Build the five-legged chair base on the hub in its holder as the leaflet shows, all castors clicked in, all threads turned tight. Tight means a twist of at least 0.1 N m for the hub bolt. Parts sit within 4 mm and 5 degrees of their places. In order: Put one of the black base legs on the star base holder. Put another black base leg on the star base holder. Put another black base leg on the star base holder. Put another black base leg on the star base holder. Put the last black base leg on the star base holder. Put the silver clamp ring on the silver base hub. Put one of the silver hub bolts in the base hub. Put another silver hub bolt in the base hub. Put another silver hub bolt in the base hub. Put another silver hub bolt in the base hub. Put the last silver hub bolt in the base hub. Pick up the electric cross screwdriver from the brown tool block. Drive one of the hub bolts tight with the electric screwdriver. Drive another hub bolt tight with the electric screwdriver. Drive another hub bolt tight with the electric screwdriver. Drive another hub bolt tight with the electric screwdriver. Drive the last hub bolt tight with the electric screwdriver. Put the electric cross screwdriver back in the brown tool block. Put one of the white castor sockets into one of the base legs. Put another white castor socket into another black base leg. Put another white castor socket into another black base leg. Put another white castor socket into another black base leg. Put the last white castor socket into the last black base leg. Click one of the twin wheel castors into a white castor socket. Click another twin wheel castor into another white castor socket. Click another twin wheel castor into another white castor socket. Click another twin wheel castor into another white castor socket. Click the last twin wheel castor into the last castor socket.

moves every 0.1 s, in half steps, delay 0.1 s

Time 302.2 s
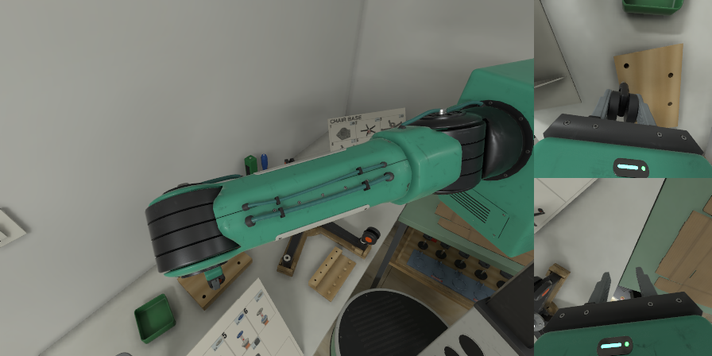C540 R648674460500600500598500483047e734584457 L449690350495600498460500592042e474561299

L579486530502590496500
L578488527499588497500
L578486527499588497500
L579486530499588497500
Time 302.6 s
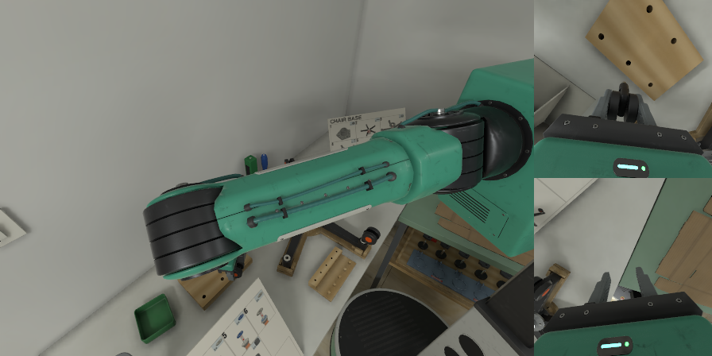C540 R647674460500600500598500483047e734584457 L465688356496600501524500597042e474560297

L579486530499588497500
L579488530499590497500
L579488528499590497500
L579486530498588499500
